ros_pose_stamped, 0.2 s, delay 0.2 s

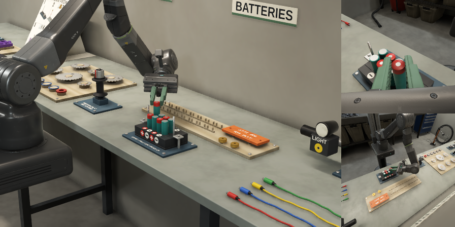R 497 -87 122, -67 -66 -34, -71 71 0, 20. Camera -532 -1463 693, 58 74 -34, 79 -62 1
pose: {position: {x: 0.4965, y: -0.0865, z: 0.1219}, orientation: {x: 0.313, y: -0.757, z: 0.219, w: 0.531}}
gripper: {position: 0.0198}

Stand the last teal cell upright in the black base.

pose: {position: {x: 0.4962, y: -0.0868, z: 0.1139}, orientation: {x: 0.307, y: -0.755, z: 0.227, w: 0.533}}
gripper: {position: 0.0088}
